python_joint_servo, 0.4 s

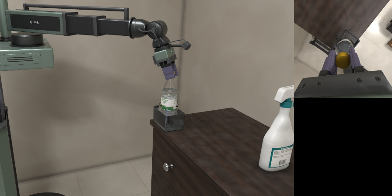R joints 45 123 123 0 -69 0, 556 -503 220, 26 -25 -93, -70 -71 0, 31. Torso joints 871. Base. Camera 28 -1470 504, 38 86 -33, 92 -39 3
arm.servo_j([0.784, 0.123, 0.123, 0.007, -1.199, -0.008])
arm.gripper.move(0.031)
torso.move(0.871)
base.move(0.000, 0.000, 0.000)

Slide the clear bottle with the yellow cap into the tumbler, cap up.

arm.servo_j([0.784, 0.123, 0.123, 0.007, -1.198, -0.008])
arm.gripper.move(0.071)
torso.move(0.870)
